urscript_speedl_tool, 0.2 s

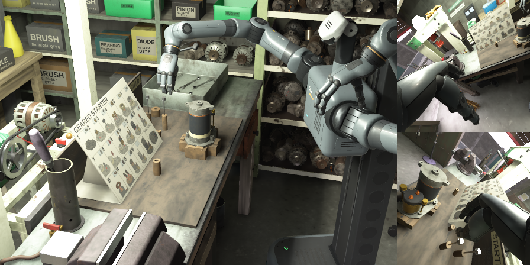R -118 837 1820, -3 100 -4, -30 -4 -95, 21, tips 17 27 123, 25 64 125, 6 64 124, -13 41 66. L 370 598 1197, 0 100 -1, 100 0 8, 96, tips 17 13 122, 29 -106 123, 6 -107 125, -18 -107 121. Base. Camera 1848, 0 49 87, 100 1 0

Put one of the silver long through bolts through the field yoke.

speedl(in_tool([-0.112, -0.071, 0.054, 0.00, 0.00, 0.00]), a=5) # right
rq_move(216) # right
set_thumb([0.001, 0.014, -0.001]) # right
set_index([-0.001, -0.007, -0.004]) # right
set_middle([0.000, -0.010, -0.004]) # right
set_ring([0.000, -0.005, 0.000]) # right
speedl(in_tool([0.000, 0.000, 0.000, 0.00, 0.00, 0.00]), a=5) # left
rq_move(0) # left
set_thumb([0.000, 0.000, 0.000]) # left
set_index([0.000, 0.000, 0.000]) # left
set_middle([0.000, 0.000, 0.000]) # left
set_ring([0.000, 0.000, 0.000]) # left
set_base([0.000, 0.000, 0.00])
